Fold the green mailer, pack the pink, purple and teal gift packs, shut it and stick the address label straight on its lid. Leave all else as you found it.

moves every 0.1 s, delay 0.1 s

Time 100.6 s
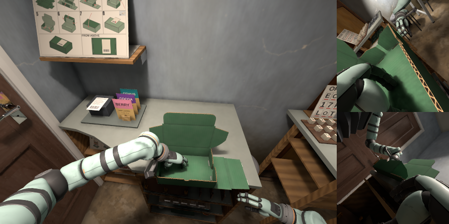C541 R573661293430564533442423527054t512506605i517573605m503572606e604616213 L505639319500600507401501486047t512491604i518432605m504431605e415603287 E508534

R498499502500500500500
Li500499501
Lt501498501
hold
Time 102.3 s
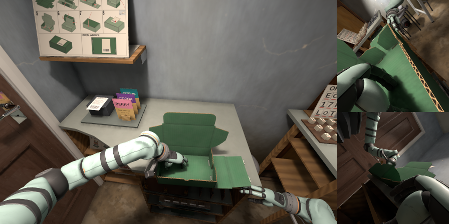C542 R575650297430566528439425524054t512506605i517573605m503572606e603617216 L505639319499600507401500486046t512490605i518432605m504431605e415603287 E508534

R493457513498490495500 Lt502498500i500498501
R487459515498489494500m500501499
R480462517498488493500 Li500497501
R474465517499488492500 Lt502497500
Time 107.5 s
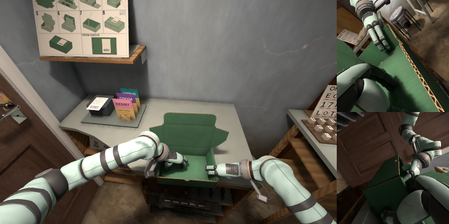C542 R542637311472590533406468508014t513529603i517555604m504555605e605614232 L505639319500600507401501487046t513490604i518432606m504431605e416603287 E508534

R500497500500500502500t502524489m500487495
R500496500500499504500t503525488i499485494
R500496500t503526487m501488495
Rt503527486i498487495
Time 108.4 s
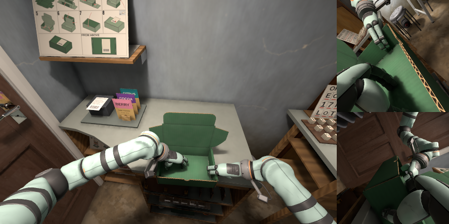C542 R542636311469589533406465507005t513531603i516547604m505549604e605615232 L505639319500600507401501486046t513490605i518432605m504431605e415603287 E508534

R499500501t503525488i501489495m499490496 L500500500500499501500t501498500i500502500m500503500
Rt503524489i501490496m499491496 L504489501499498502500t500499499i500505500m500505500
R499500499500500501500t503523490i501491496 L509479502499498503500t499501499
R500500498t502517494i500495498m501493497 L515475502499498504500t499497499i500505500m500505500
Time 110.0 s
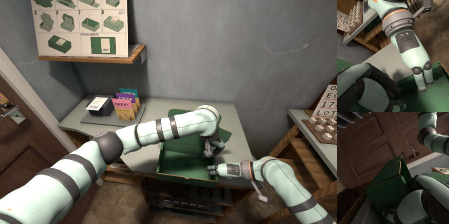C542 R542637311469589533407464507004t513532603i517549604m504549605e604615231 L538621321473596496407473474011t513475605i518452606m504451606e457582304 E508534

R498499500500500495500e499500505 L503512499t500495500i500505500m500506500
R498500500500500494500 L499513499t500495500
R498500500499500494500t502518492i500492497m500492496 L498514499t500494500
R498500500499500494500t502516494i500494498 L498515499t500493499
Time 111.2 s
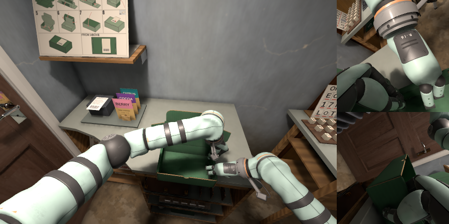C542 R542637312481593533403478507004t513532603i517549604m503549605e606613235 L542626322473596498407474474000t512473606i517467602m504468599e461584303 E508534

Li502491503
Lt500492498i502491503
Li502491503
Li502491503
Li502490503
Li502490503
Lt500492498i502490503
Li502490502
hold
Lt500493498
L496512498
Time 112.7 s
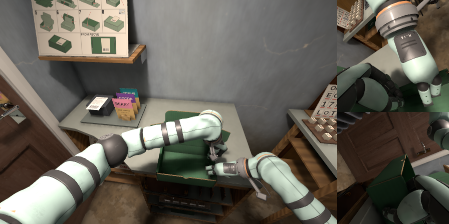C542 R542637311481593532403478507004t513533603i517549604m504549605e605613234 L540624321475597497408475470000t512469605i518460602m503462603e458584303 E508534

R501499519 L456466500505485493500t500514501i501481503m500487501e453496505
R502500525 L448472501504485493500t500512500i500485501m500486500e447499500
R503500528 L445475502504485493500i499492499m500490500e445497497
R503500527 L445476502504485494500t501502499e445494494
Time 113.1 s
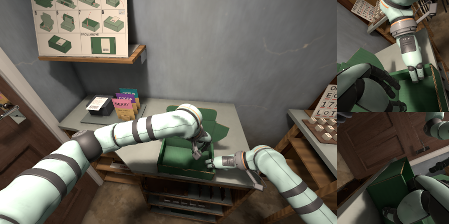C542 R543637319481593532403478507004t514533603i517550604m504549605e604612241 L523611321486599499415487449022t511480605i520442606m503447605e438582305 E508534

R503500522500501499500 L445478506504485494500t501500500i499500500e446494489
R502499514t501514494i500492497m500492496 L446480511505485493500
R501499507t500505498i500497499m500497499 L446483517505485493500
R500500502t500499500i500501500m500501500 L447486522505485494500t500499500i499501500
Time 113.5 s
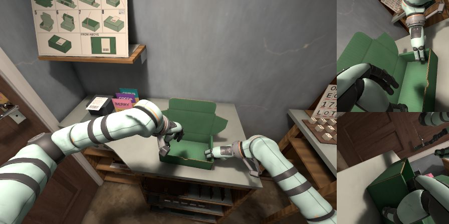C542 R544637329482593532403478508004t514533603i517550604m505549605e602610249 L500602324497600504428501430028t512482605i519440605m503441605e414580300 E508534

Rt500499500i500501500m500501500 L448488524505485494500
Rt500498500i500502500m500502500 L449488525505485494500i499501500
Rt500498500i500502500m500502500 L453490529504486495500e472497477
R500498499t500493500i500506500m500506500 L457492533504487497500e482499483
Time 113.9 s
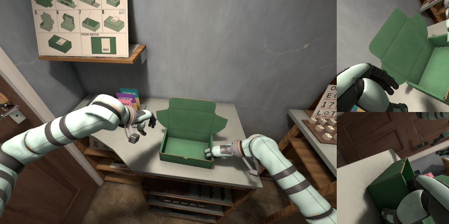C542 R544637329482593532403478508008t514531603i517552605m505551605e602610249 L477596335505599512447513416027t512481605i518441605m503441605e395577289 E508534

R500493499500499499500t499486501i500512500m500511500 L462495539503488500500t501499500
R500486498500498498500t499486501m499511500 L466498544503489502500
R500476496499497497500t499490501 L468499546503489502500
R501466494498496496500t500497501i500500501m499501500 L469498546502489502500
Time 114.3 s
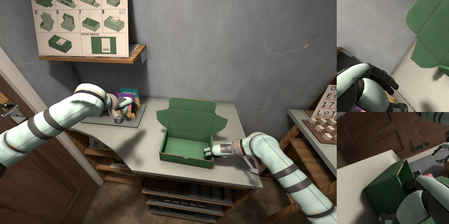C542 R545634329483593532402480507029t513520604i517562605m504561605e603608250 L460594353505598517463518409027t513480605i517441605m503441605e390576284 E508534

R506458494497495495500t500494500i500504500m500505500 L468498546502489502500
R513454494497494494500t500490500i500510500m500510500 L469499545503489502500
R521453495497493494500t500488500i500512500m500512500e518465516 L474502545503490502500
R528454496496493494500e517463514 L481505544502492502500
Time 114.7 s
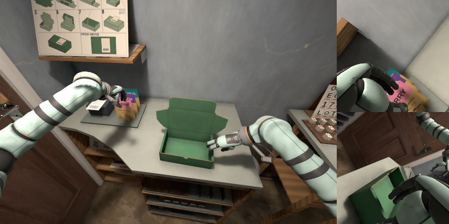C542 R547617327488595528401488500043t513512604i517567605m504567605e610596256 L445594373500598520478519404026t513480605i517441605m503441605e393575288 E508534

R530454499496493494500 L491506535
R529457501497494494500 L499506524501498501500
R523466501498495495500 L502504512501499501500
R515477500498497497500
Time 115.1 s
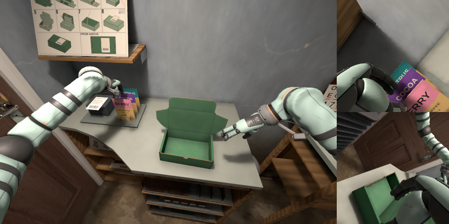C542 R560597326495597522400497490059t513503604i517576605m504575605e617579261 L439597389497598520486520403026t513480605i517441605m503441605e401575294 E508534

R508487500499498498500
hold
R500499499500500500500
hold
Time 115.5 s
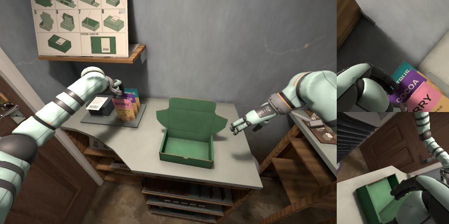C542 R564591326498598521401500487060t513503604i517576605m504575605e619573263 L439597390496598521486520403026t513480605i517441605m503441605e402575295 E508534

hold
hold
R500499498 L499498498
R500499497 L499497497
hold
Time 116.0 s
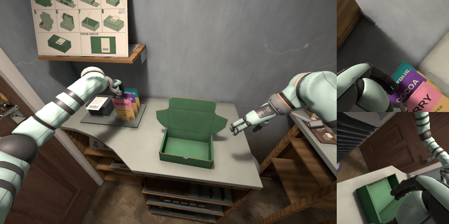C542 R564592326498598521401500487060t513503604i517576605m504575605e619573262 L439597390496598521486520403026t513480605i517441605m503441605e402575295 E508534

hold
hold
L499506498500499500500
L499515498501498500500
L499522498
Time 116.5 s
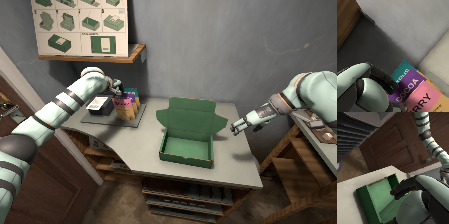C542 R564592326498598521401500487060t513503604i517576605m504575605e619573262 L439598390496598521486520403026t513480605i517441605m503441605e401576294 E508534

L499525498500499500500
L499521499
L500514499
L500506498
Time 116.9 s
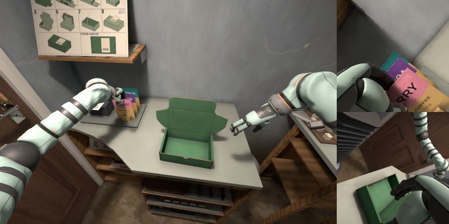C542 R564592326498598520401500487060t513503604i517576605m504575605e619573262 L439609390495598521488521403026t513480605i517441605m503441605e402580293 E508534

hold
hold
Lt500497500i500501500m500502500
Lt500494500i500504500m500505500
hold
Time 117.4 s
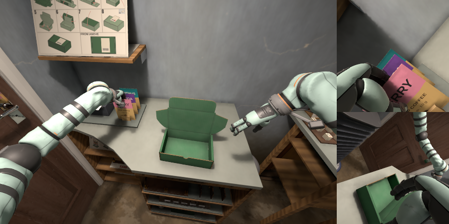C542 R564592326498598521401500487060t513503604i517576605m504575605e619573262 L439611389495598522488521403026t513480605i517441605m503441605e402581292 E508534

Lt500495500i500504500m500505500
Lt500495500i500504500m500505500
Lt500495500i500504500m500505500
Lt500495500i500504500m500505500
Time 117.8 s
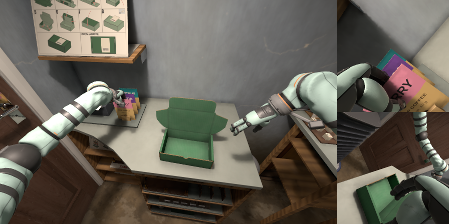C542 R564592326498598520401500487060t513503604i517576605m504575605e619573262 L439611389495598522488521403014t513473605i517446605m503448605e402581292 E508534

Li500504500m500504500
Li500504500
Lt500498499i501500500m500501500
Lt500495498i500502499m500502499
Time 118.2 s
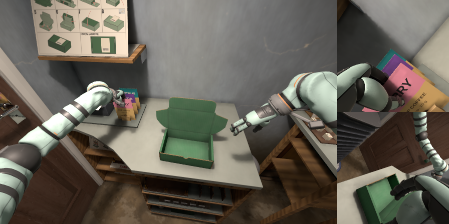C542 R564592326498598521401500487060t513503604i517576605m504575605e619573262 L439611389495598522488521403005t513469605i517451605m503453605e402581292 E508534

Lt500495498
Lt500496499
hold
hold
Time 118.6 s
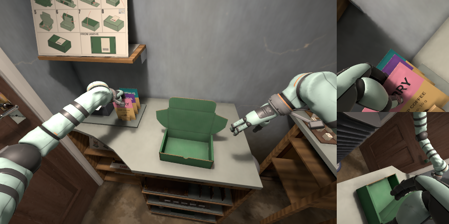C542 R564592326498598520401500487060t513503604i517576605m504575605e619573262 L439611389495598522488521403000t513466604i518452604m503454605e402581292 E508534

L500491499501503500500
L500482499501507499500
L500471497502512498500
L503465494503517498500
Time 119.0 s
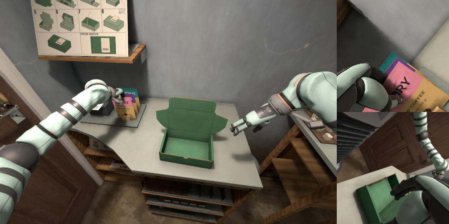C542 R564592326498598520401500487060t513503604i517576605m504575605e619573262 L439608389496597522485521404000t513466604i517452604m503454605e401580292 E508534

L510470484503520498500
L518480473504522497500
L525489463504523497500
L530495457503524497500
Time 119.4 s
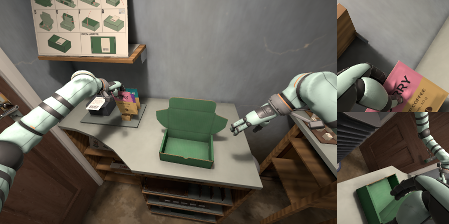C542 R564592326498598520401500487060t513503604i517576605m504575605e619573262 L444595383507596527457528414000t513465604i517452604m503454605e395575289 E508534

L532497455503524497500
L532498455503524497500
L533498457503525497500
L534498460503526497500
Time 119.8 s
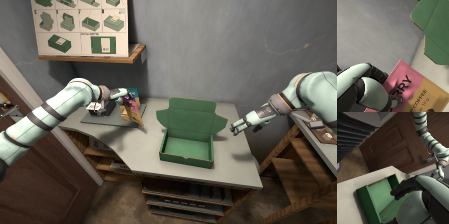C542 R564592326498598520401500487060t513503604i517576605m504575605e619573262 L458594365521594528431534436000t513465604i517452605m503454605e389578282 E508534

L536498467502528497500
L538498475501529496500
R500499499 L540499481500530496500
L541500484500531497500
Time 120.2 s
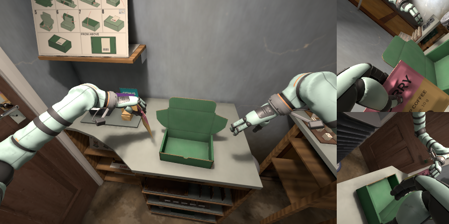C542 R564592326498598521401500487060t513503604i517576605m504575605e619573263 L474593350535592520413539470000t513465604i517452605m503454605e392582284 E508534

L543501486500528496500
L544503486500523496500
L546506487500514496500
L546509490500506495500
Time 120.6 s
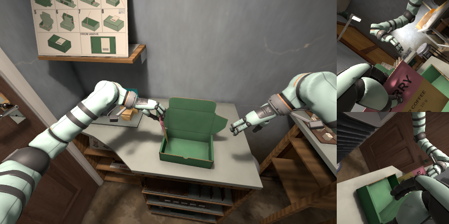C542 R564592326498598520401500487060t513503604i517576605m504575605e619573262 L493595344545589503411544508000t513465604i517452605m503454605e408586294 E508534

L536508492500502496500
L523505494500501497500
L511502497
hold
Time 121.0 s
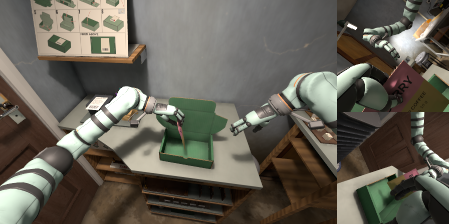C542 R564592326498598521401500487060t513503604i517576605m504575605e619573262 L509598340550587500414549514000t513465604i517452605m503454605e419590296 E508534

hold
L499498499
hold
hold
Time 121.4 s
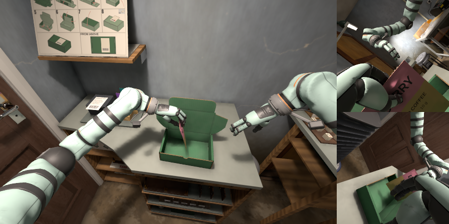C542 R564592326498598521401500487060t513503604i517576605m504575605e619573262 L510599341550587500414550514000t513465604i517452605m503454605e419591296 E508534

hold
hold
hold
L508503497
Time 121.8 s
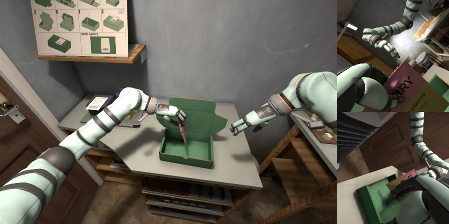C542 R564592326497598520401500487060t513503604i517576605m504575605e619573262 L510599341550587500414550514000t513465604i517452605m503454605e419591296 E508534

L518509495
L530515493
L538520491499500500500
L530524493
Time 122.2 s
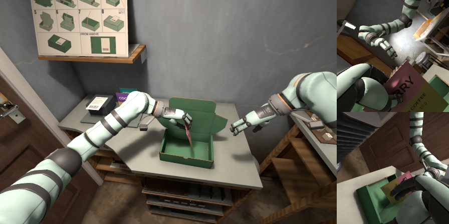C542 R564592326498598521401500487060t513503604i517576605m504575605e619573262 L518603339550586500414550514000t513465604i517452605m503454605e425593297 E508534

L514527496501499501500
L490528500501499504500
L471529504501500506500
L466533505501500506500
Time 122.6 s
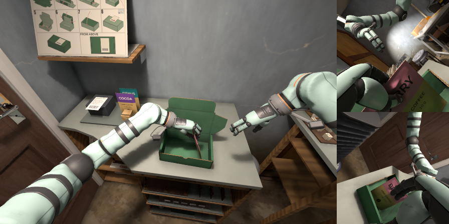C542 R564592326497598521401500487060t513503604i517576605m504575605e618573262 L524615338548588499413547513000t513464604i517452605m503454604e430598295 E508534

L469536505501500506500
L478530503501500505500
L487521501501500504500
L494510500t500503500i500497500m500497500
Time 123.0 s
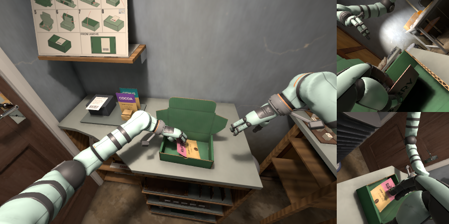C542 R564592326498598520401500487060t513503604i517576605m504575605e619573262 L512631340540592501409540514000t513465604i517452604m503454605e426601291 E508534

Lt500511501i500492501m500491501
L500499499t500516501i500489501m500487501
Li500491501
Lm500493500
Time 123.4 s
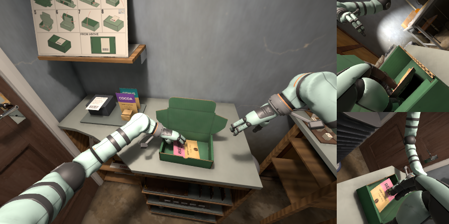C542 R564592326497598521401500487060t513503604i517576605m504575605e619573262 L510634340538592501409538514016t513474605i518445605m503446606e425602290 E508534

hold
Li500499500
hold
hold
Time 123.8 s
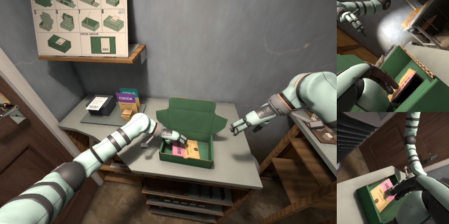C542 R564592326497598521401500487060t513503604i517576605m504575605e619573262 L510634340538592501409538514029t513481605i518440606m503439606e425602290 E508534

L499497499500500501500
L496492500501499504500
L493485500501498507500
L488474501500491508500
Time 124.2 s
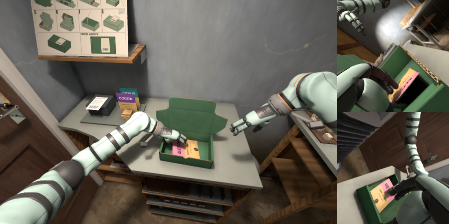C542 R564592326497598520401500487060t513503604i517576605m504575605e619573262 L509632341534594502407534513030t513482605i518440606m503439606e424601291 E508534

L482465503500483508500t500499500i500501500m500501500
L474463504499476504500i500502500m500502500
L467464506498470500500
L461468508498467499500t500499500e464487487
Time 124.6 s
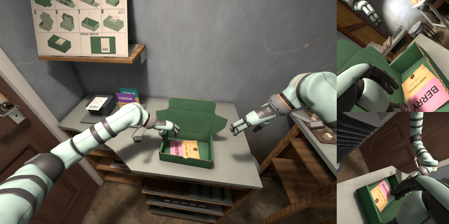C542 R564592326497598520401500487060t513503604i517576605m504575605e619573262 L499618343524597510405525485028t513481605i518441606m503440606e412592292 E508534

L457472510497467498500e468489484
L456475511497467498500e471488485
L456476512498467499500e476487487
L458478517499470499500e483489492
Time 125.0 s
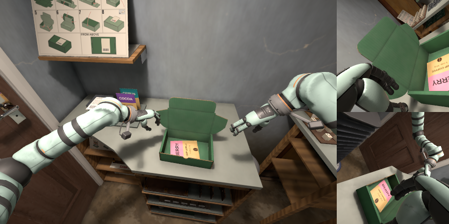C542 R564592326497598520401500487060t513503604i517576605m504575605e619574262 L480606348519597518425526439026t513480605i518442606m503441606e397586286 E508534

L460481525499474500500
L463487535499478501500
L466490543500482502500
L467492547501484502500
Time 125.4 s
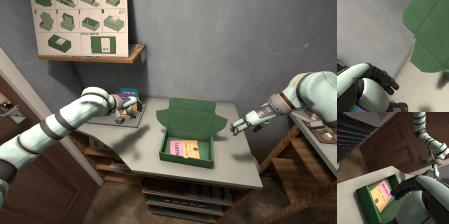C542 R564592326498598521401500487060t513503604i517576605m504575605e619573263 L463599361512597523453525416026t513480605i518442606m503441606e392581284 E508534

L468492547501484502500
L468492547501484503500
L469493547501485503500
L473496547501487502500
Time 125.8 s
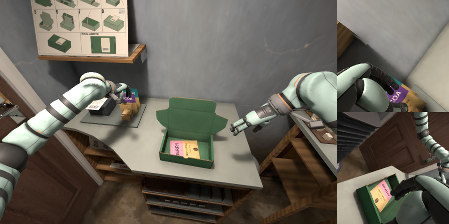C542 R564592326498598521401500487060t513503604i517576605m504575605e619573262 L448595382503597525473525407026t513480605i518442606m503441606e397577290 E508534

L480500545501489502500
L490504536501493502500
L499507525501497501500
L501505512
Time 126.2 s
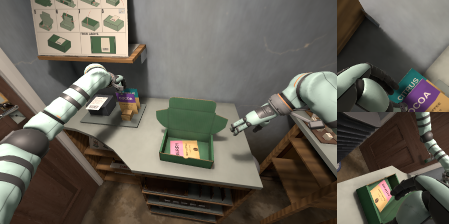C542 R564592326498598520401500487060t513503604i517576605m504575605e619573262 L440596400497597526485525404026t513480605i518442606m503441606e408574299 E508534

hold
hold
hold
L501499499
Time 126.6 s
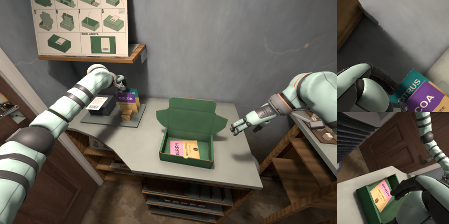C542 R564592326498598521401500487060t513503604i517576605m504575605e619573262 L440597402497596527486526404026t513480605i518442606m503441606e411573300 E508534

L501503499500499500500
L501510498
L500518497500498500500
L500524497
